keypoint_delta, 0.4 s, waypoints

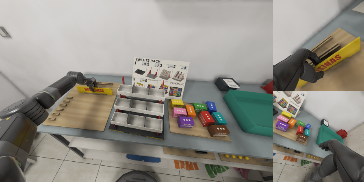R 490 319 36, 0 100 0, 38 0 92, 96, tips 15 -12 123, 21 106 124, 4 106 125, -13 107 122, -28 104 102. L -350 550 609, 1 100 0, -11 0 -99, 17, tips 15 -31 124, 23 -63 125, 7 -63 125, -10 -40 66, -22 -39 60. Base. Camera 611, 0 68 73, 100 0 0

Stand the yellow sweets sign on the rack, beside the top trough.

R500500500t500500500i500500500m500500500r500500500l500500500 L500500500502500517498500483t503478495i497517494m498516492r500500500l500500500 B500500500
